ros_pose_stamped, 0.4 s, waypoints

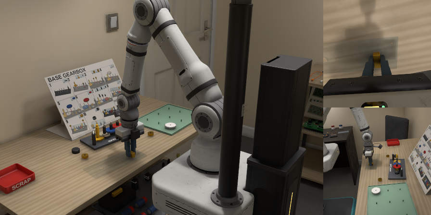R 448 -26 781, -1 0 -100, -15 -99 0, 15. Base. Camera -466 941 1511, 57 -73 -37, -79 -61 0
pose: {position: {x: 0.4484, y: -0.0256, z: 0.7810}, orientation: {x: -0.997, y: 0.074, z: 0.003, w: 0.000}}
gripper: {position: 0.0153}
base: {forward: 0.0000, left: 0.0000, turn_left: 0.000}

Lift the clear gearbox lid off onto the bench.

pose: {position: {x: 0.4484, y: -0.0255, z: 0.7815}, orientation: {x: -0.997, y: 0.074, z: 0.003, w: 0.001}}
gripper: {position: 0.0303}
base: {forward: 0.0002, left: 0.0000, turn_left: 0.000}
